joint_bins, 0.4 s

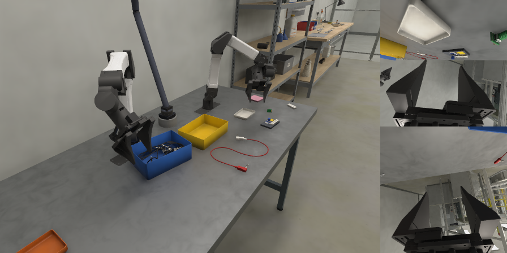R joints -45 -22 119 49 55 -40, 304 -443 1021, 73 7 -68, -10 100 0, 74. L joints -39 5 115 66 39 -96, 334 390 933, 44 -64 -63, 81 59 -3, 75. Camera 826 -844 1474, -55 69 -48, 79 62 -1

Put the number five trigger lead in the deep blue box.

done
